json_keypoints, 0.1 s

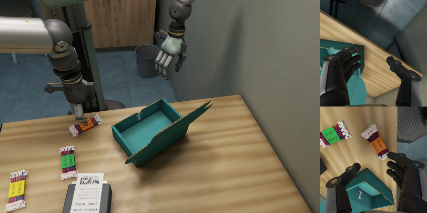R 386 -154 903, 10 4 -99, -83 56 -6, 62, tips 0 -40 145, 23 39 147, 0 39 147, -23 39 147. L 426 201 953, 13 -14 -98, 0 99 -14, 60, tips 0 40 145, 23 -38 146, 0 -38 147, -23 -38 146. Base. Camera 868 -277 1515, -44 45 -77, 63 77 9
{"right": {"points": [373.7, -158.7, 1022.6, 420.1, -176.8, 906.0, 352.4, -131.1, 900.7], "thumb": [0.0, -40.2, 144.9], "index": [23.0, 38.9, 146.6], "middle": [0.0, 39.4, 146.7], "ring": [-23.0, 38.5, 146.8]}, "left": {"points": [409.8, 217.4, 1070.2, 426.1, 240.0, 946.9, 425.9, 161.1, 958.1], "thumb": [0.0, 39.7, 144.9], "index": [23.0, -37.9, 146.4], "middle": [0.0, -37.7, 146.6], "ring": [-23.0, -38.3, 146.4]}, "base": [0.0, 0.0, 0.000]}

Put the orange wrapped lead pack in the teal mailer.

{"right": {"points": [371.6, -160.2, 1020.5, 416.6, -170.6, 902.4, 338.6, -144.7, 899.0], "index": [23.0, 39.2, 146.7], "middle": [0.0, 39.0, 146.7], "ring": [-23.0, 39.4, 146.6]}, "left": {"points": [409.7, 217.2, 1070.4, 425.9, 240.0, 947.0, 425.7, 160.8, 958.3], "thumb": [0.0, 39.4, 145.3], "index": [23.0, -37.6, 146.4], "middle": [0.0, -38.1, 146.6], "ring": [-23.0, -38.0, 146.1]}}
